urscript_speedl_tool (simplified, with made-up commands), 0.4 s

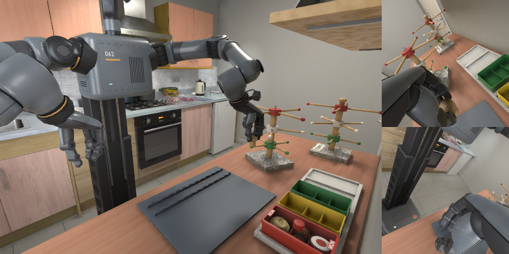R -264 216 437, 0 100 0, 29 0 96, 22, tips 17 28 123, 25 67 125, 6 66 125, -13 40 66. L 223 236 647, 5 100 -8, -76 -1 -65, 23, tips 17 -25 123, 25 -64 125, 6 -65 125, -14 -43 56. Base. Camera 474, 0 30 95, 100 0 0

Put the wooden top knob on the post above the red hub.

right: speedl(in_tool([0.000, 0.000, 0.000, 0.00, 0.00, 0.00]), a=5)
right: rq_move(197)
right: set_thumb([0.000, 0.000, 0.000])
right: set_index([0.000, 0.000, 0.000])
right: set_middle([0.000, 0.000, 0.000])
right: set_ring([0.000, 0.000, 0.000])
left: speedl(in_tool([-0.071, -0.151, -0.156, 0.02, 0.01, -0.37]), a=5)
left: rq_move(232)
left: set_thumb([0.000, 0.000, 0.000])
left: set_index([0.000, 0.000, 0.000])
left: set_middle([0.000, 0.000, 0.000])
left: set_ring([0.000, 0.000, 0.000])
set_base([0.000, 0.000, 0.000])
